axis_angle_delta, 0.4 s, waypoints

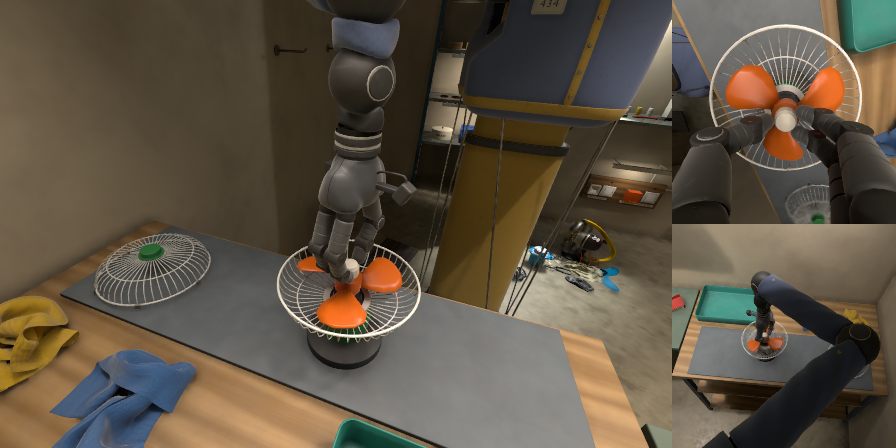R 772 -272 186, -1 0 -100, 96 -27 -1, 26, tips 0 -26 176, 15 25 179, -15 21 177. Base. Camera 1147 -139 490, -79 -34 -51, -41 91 4

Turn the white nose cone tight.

position: 0.1 -0.1 0.0; rotation: 0.01 0.00 1.00 40.9; gripper: 2.8; thumb: 0.0 0.0 0.0; index: 0.0 0.3 0.0; middle: 0.0 0.3 0.0
